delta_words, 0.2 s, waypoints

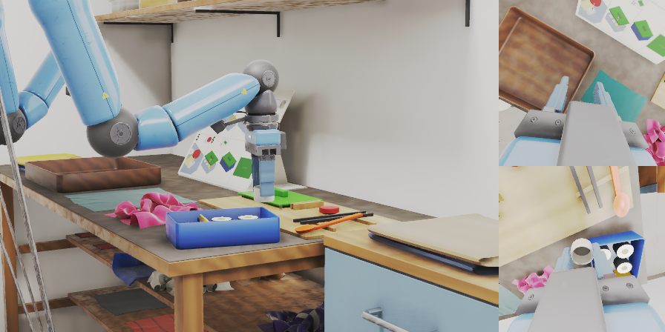R 27 259 1631, 2 100 1, 26 0 -96, 41. L -369 138 2178, 35 85 40, 75 0 -66, 50. Base. Camera 344, 0 13 99, 100 1 0

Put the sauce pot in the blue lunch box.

R left 56 down 1 near 45 tipleft 1 close 3 L right 0 tipaway 0 B500500500
